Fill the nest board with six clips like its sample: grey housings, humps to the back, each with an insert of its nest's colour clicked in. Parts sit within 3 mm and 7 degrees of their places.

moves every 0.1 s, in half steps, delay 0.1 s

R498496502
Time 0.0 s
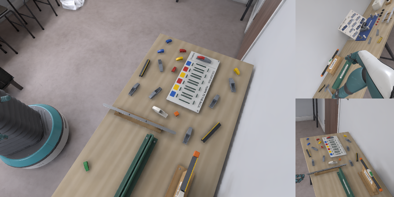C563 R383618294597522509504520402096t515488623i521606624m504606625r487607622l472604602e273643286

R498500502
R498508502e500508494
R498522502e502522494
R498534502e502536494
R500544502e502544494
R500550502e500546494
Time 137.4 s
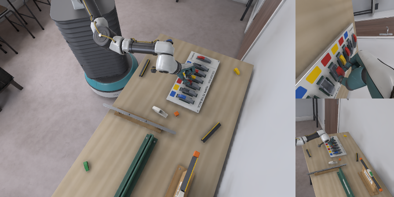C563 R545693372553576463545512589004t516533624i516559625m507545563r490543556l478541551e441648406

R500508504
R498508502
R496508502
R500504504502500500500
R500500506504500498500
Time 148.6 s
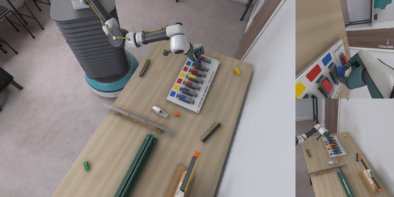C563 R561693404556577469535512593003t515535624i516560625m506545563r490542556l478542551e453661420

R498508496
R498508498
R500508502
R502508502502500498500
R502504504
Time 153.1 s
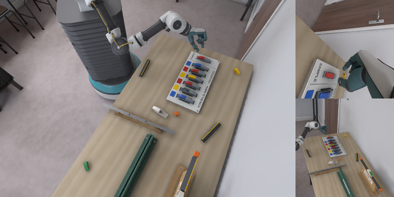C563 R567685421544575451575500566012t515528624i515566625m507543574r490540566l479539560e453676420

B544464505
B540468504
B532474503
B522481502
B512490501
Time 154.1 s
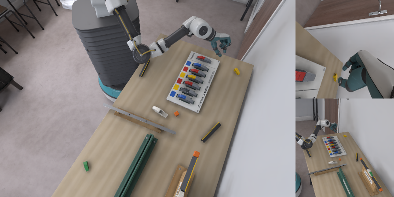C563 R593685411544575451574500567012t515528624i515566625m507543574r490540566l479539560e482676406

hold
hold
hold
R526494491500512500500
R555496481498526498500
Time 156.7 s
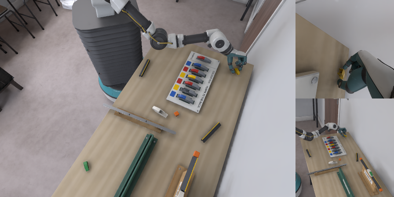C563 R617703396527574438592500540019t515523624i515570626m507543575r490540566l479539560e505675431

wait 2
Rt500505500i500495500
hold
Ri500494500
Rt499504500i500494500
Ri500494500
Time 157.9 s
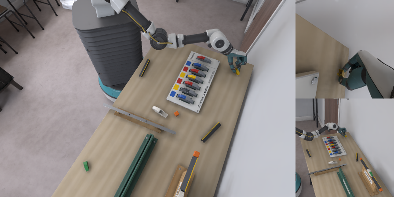C563 R617703396527574438592500540005t515531625i516558627m507543575r490540566l479539560e505675431

Rt502512496i502489495m500500497r500500497
Rm500500497r500500497l501500497
R498488500t501512497i502488496m500500497r500500497
R498474500m500500497r500500497l501501497
R489452515500510500500m500500497r500500497
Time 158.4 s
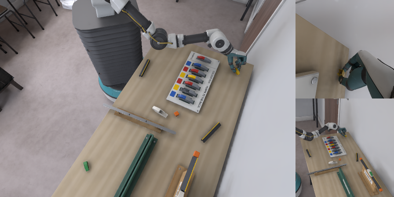C563 R617702396527574438592500540003t515532624i516557625m507543570r490540562l479539556e505675431

R470434542500528500500
R453430564500546500500m500500497r500500497l500500498
R446434575500560498500
R447446571500558498500m500500497r500501497l500500498
R455460562500546500500
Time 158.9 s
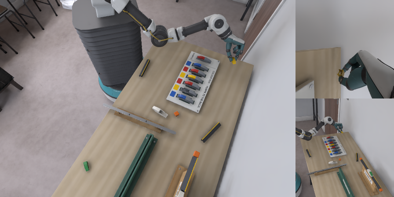C563 R608689407508574433599499511003t515532624i516557626m507544566r490540558l479540553e506677439

R466476544500530502500m500501498l500501499
R481486523
Rt502512496m500501498r499501499l500501499
hold
hold
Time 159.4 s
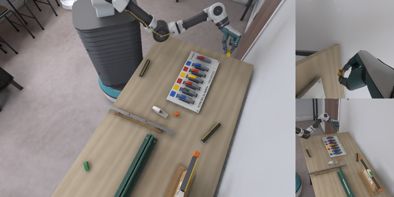C563 R602685414495574433600500493004t515532624i516557626m507545563r490541556l478541551e508678449

Rr500502499l500501500 B500500499
B498503492
B496509479
B493516464
B491523450
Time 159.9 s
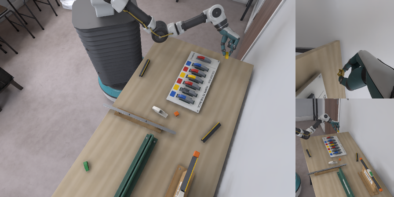C563 R598685409493574434599500489004t515532624i516557626m507545563r490543556l478542551e506677448

B489528439
B487532428
B487533424
B487534423
B487533426
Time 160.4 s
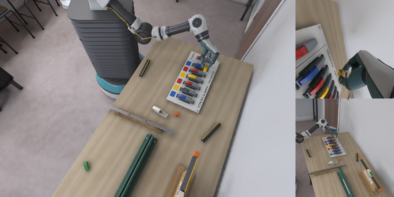C563 R564685386478574437594500467004t515532624i516557626m507545563r490543556l478542551e485678445

R500500502 B487531430
B489526439
B491521451
B494515464
B497508481
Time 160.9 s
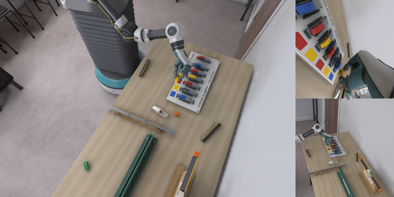C563 R528685372465574443585500447004t515532624i516557626m507545563r490543556l478542551e462678447

hold
hold
hold
hold
R498492506498500500500
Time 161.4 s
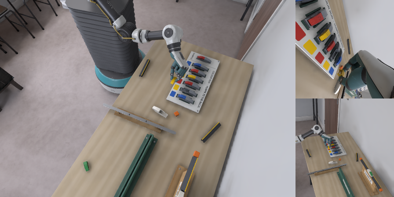C563 R525685371463574444584500445004t515532624i516557626m507545563r490543556l478542551e459678447

R498494504
hold
hold
R493502520500512500500
R486512539500526500500
R483532557500540500500
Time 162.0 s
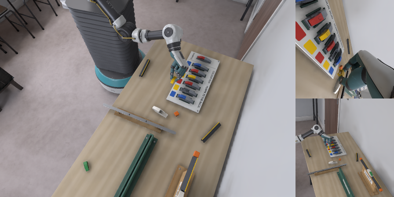C563 R524686373461574445581500442004t515532624i516557626m507545563r490543556l478542551e460678450

R483544559500544500500
R485550551500538500500
R488542539500526500500
R491524522
R495508510
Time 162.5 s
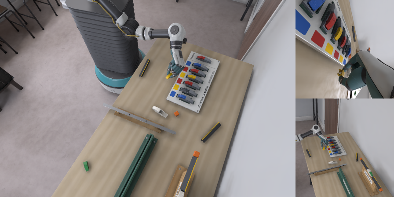C563 R521696384447574459562500421004t515532624i516557626m507545563r490543556l478542551e463680458

hold
hold
hold
R502510502
R504524502
R502528502
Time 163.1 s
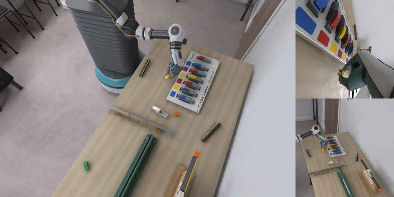C563 R521697385447574459561500421004t515532624i516557626m507545563r490543556l478542551e462680458

R500520502
R498510502
R498504502
hold
hold
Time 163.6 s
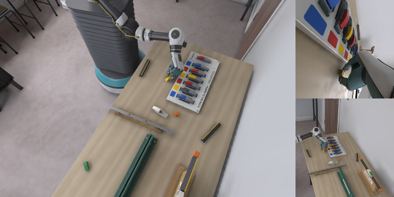C563 R521703385447574459561500421004t515532624i516557626m507545563r490543556l478542551e462681458

hold
Rt501506499i501494498
Rt501500500i500499500
Rt500498500i500502500
Rt500496500i500504500
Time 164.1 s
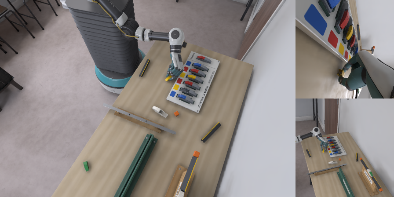C563 R521703385447574459562500421006t515531624i516558626m507545563r490543556l478542551e462681458

Rt500494500i499509500m500500502r500499502l500499501
Rt500496500i499508500m500497504r500496503l501498505
Rt500501500i499504500m500500505r500499505l500499503
Rt500502500m500500504r500499503l501499505
R498486502m499502505r500501505l501499504
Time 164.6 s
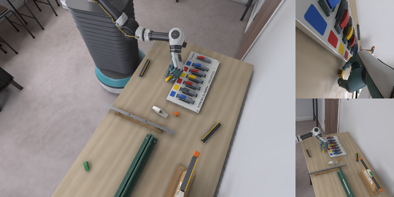C563 R521703385447574459561500421013t515527624i515567626m507544567r490541560l478540555e462681458

R498468502m499500506
R496456500507502490500r500501503l500499502
R488458495519502475500m500499503r500500502
R481470489530500460500l500500501
R479478487538500454500r500499501
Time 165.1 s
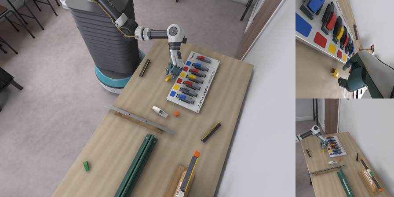C563 R520697384458585467561500421012t515528624i515566626m506543574r490541565l478539559e459682454

R481482489540500450500r500499501
R481484489540500450500
R481488489540500450500
R484490491540500452500
R484494491540500450500
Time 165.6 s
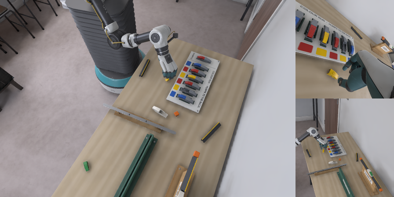C563 R517695382493600494561500421012t515528624i515566626m506543574r490540566l478539559e445683440

R484494491542500450500
R482496491542500450500
R482498491542500450500
R482502491541500448500
R481504489541500448500
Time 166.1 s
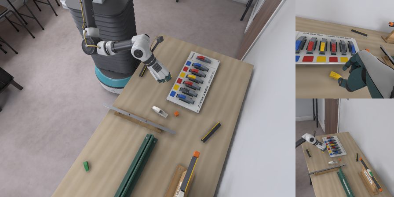C563 R515694381532591525561500421012t515528624i515566626m506543574r490540566l478539559e415675420

R481506489536500454500
R483506487530500462500
R488504491519502475500
R492500494509502488500
R496498500
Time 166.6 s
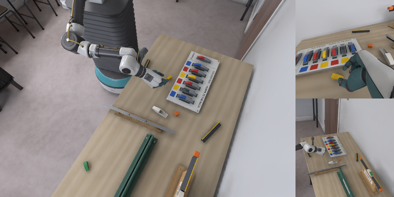C563 R513695379557569545561501421012t515528624i515566626m506543574r490540566l478539559e396660412

hold
hold
R511510511498498500500t500496500i500504500
R523522521498496500500
R531530528
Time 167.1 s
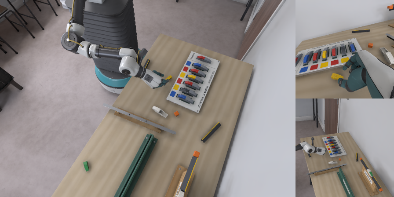C563 R513697380558568545562500421015t515526624i515568626m506543574r490540566l478539559e396660412

R529526527498496498500
R519520521t500499500
R511512513
R504506508
hold
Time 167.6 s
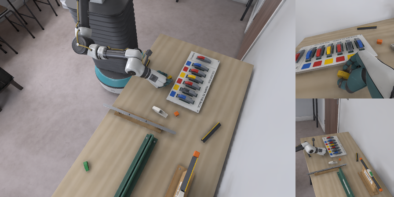C563 R519703384557568546563499423019t515523624i515570626m506543574r490540566l478539559e403672419

R500498504
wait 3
Rt500505500i500493500
hold
Rt500505500i500492499
Rt500505500i501492500
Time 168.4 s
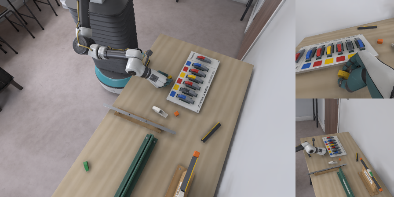C563 R519703384557568546563499423013t515527624i515565626m506543574r490540566l478539559e404673419

Rt500504500i501494500
Rt500504500i501494500
Rt500501499
Rt501505499i501493498m500500499r500500499
Rt501510497i502490496m500500497r500500497l501500497
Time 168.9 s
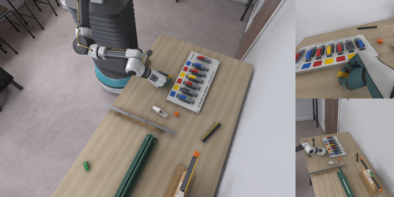C563 R519703384557568546563499423005t515531625i516558626m506543574r490540566l478539559e404673419

Rt501513496i502489495
R500494502i501490496m500500497r500500497
R500482502i501488496m500500497r500500497l501500498
R502466500502504500500m500500497r500500497l501500498
R513452487502520502500t501511497m500500497r500500497l500500498
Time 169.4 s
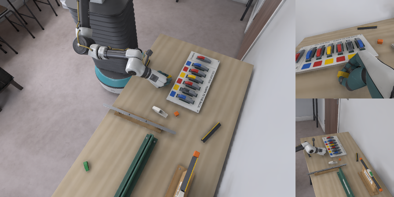C563 R519702384557568546563499423003t515532624i516557625m506543570r490540562l479539556e404672419

R527446473504540502500m500500497r500500497l500500498
R534452468506556500500
R535464470506564500500m500500497r500501498l500501498
R533478472506566500500
R531484474506568500500
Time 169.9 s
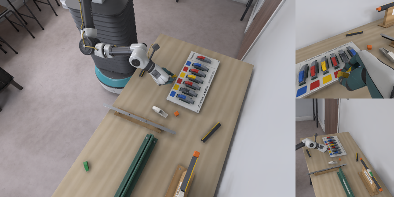C563 R525693377568567528536503407004t515532624i516556626m506544566r491540558l479540553e412678423

R531490474508568502500m500501498r499501499l500501499
R533494474508568502500
R537500470508568502500
R540506468506566502500t502512497r500501499l500501499
R540508468504554502500
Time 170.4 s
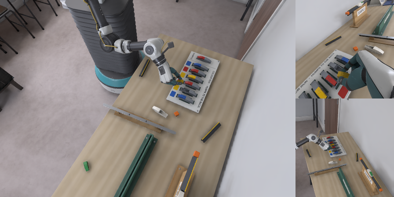C563 R534691368573567489477510403004t515532624i516556626m506545563r490541557l478541551e443683440

R535510474502540502500
R521506485502522500500
R508502496
hold
hold
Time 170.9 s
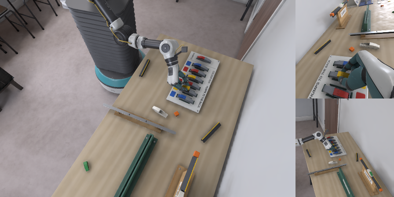C563 R540693362569568474455512412004t515531624i516556626m506545563r490542556l478542551e455679443

hold
R498504500498506498500
R496512498496510498500
R498516500496508498500
R500512500
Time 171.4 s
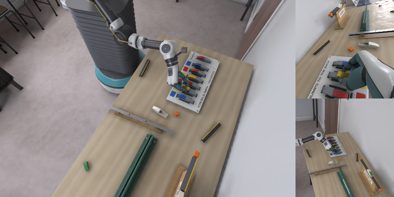C563 R540695362568567471452511413004t515531624i516556626m506545563r490542556l478542551e455679444

R500504498498502500500
R498502496496502500500
R500500500490500503500
R502502504486500507500
R502500508484500509500
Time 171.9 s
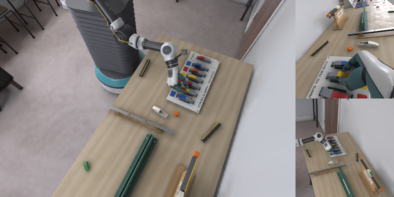C563 R540697361568566467450508414004t515531624i516556626m506545563r490542556l478542551e455679444

R500498508486500507500
R500498506
hold
hold
R498496502
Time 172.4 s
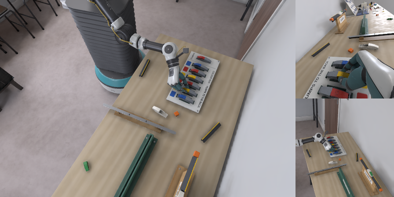C563 R540698361565566462450499413004t515531624i516556626m506545563r490542556l478542551e456680446

hold
Rt500506498i501494498
Rt499500500i500499500
Rt500498500i500502500
Rt500496500i499504500
Rt500494500i499509499m500500502r500499502l500499501
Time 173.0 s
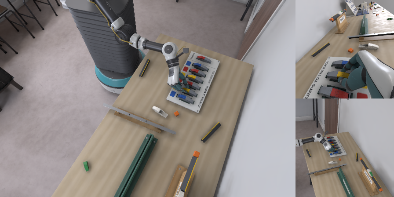C563 R540698361565566462450499413007t515529624i516558626m506545563r490542556l478542551e456680446

Rm500500504r500497503l501497503
Rt501500500m500499504r500499506l500499504
Rt500503500m500499507r500500504l500499503
R498486502m500500504r500500503l500501504
R498470502m500501504r500500502l501499504
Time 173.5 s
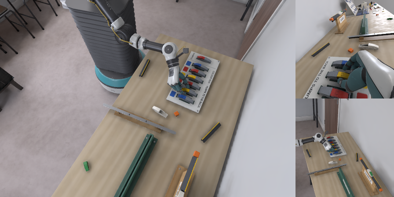C563 R540698361565566462450499413014t515527624i515567625m507543570r490540562l478540555e456680446

R498450502i500499500m500500502r500500502l501499504
R498438502m500500502r500500502
R498446502m500500502r500500502
R498468502r500500502
hold
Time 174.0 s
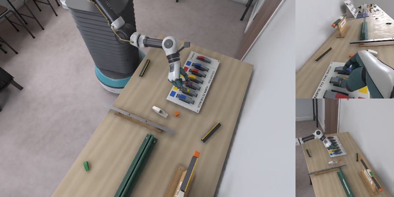C563 R540688361565566462450499413013t515528624i515566625m507544573r490540565l479539560e457678445

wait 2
Rt504502500i500504501m499500502
Rt528514497i499521501m499502518r500499505l500500501
Rt546533485i500549492m497526545r498509535l500500514
Rt544549469i505561479m496578543r494551553l492522540
Rt519556458i510548476m495604506r493595530l482564536
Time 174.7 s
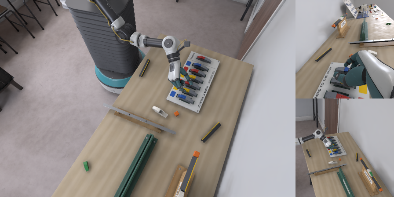C563 R540687361565566462450499413013t544541621i514591626m505548598r490539578l479538564e457678445

Rt495545464i509527481m501573486r495587499l478579508
Rt487525479i507512489r499547482l487556487
Rt491508495i502501499m503502498r500513490l497521487
Rt498494505i495478518m500479512r500494504l500503497
Rt495479513i491445529m500433514r502456516l503480512
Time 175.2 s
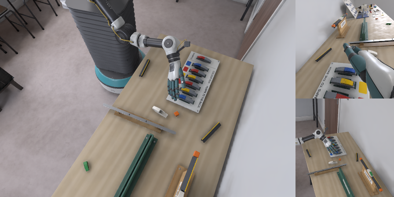C563 R540687361565566462450499413027t559602575i526641599m504647609r483638604l458619590e457678445

Rt485466512i493425522m501406481r505414496l512439509
Rt472458502i498433506m503427454r506417458l518425478
Rt471463493i500463498m501468456r505454447l513448458
Rt481477494l509483467
Rm500499494
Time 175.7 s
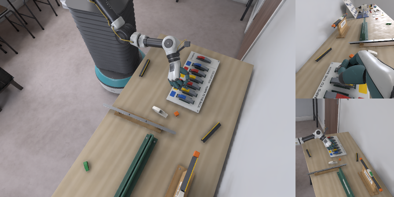C563 R540688361565566462450499413000t528551584i517554626m506544578r490540571l476539568e457678445

Rt496496499m501500497l501500495
R496494496500494502500t498497498i500496499
R491492488500480502500
R487492479500466504500t499499499
R485494477502454504500
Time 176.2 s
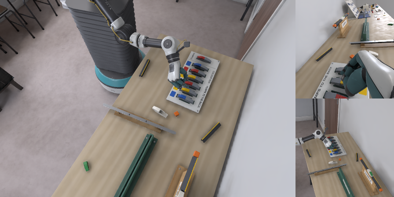C563 R540687360566567465454498411000t522544580i517549625m507544574r490540566l478538560e455678444

R485496475502448504500i500499500
R487500477502446504500
R487506477500446506500
R487510477500446506500
R487514477502452506500
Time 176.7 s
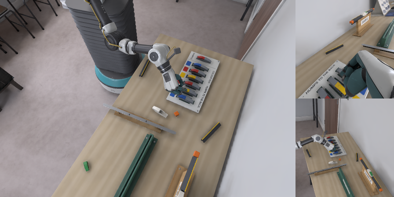C563 R537688355571570495494499400000t521544580i517548624m507544574r490540566l478538560e442677432

R487516477502462504500
R489512485500474502500
hold
hold
R498496502
